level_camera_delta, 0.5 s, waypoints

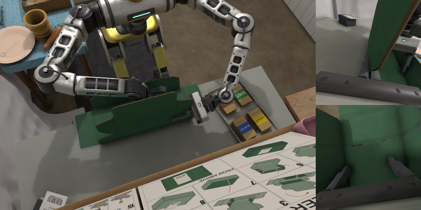R -9 1003 472, 35 93 12, 34 0 -94, 100. L 72 940 394, -92 27 -28, -29 1 96, 3. Base. Camera 1821, 1 90 43, 100 -1 0

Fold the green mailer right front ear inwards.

R425472472502500493433 L499506516501495499498 B500500500
